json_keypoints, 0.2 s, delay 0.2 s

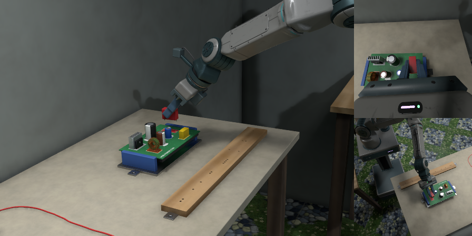R 672 312 97, 66 9 -75, 14 -99 0, 17. Camera -1 1240 490, 54 -77 -34, -83 -56 -4
{"arm": {"points": [593.3, 301.0, 187.3, 669.4, 330.2, 97.3, 674.6, 293.5, 97.5]}}

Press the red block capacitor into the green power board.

{"arm": {"points": [595.4, 302.4, 170.0, 674.1, 318.0, 80.2, 675.7, 297.9, 80.3]}}
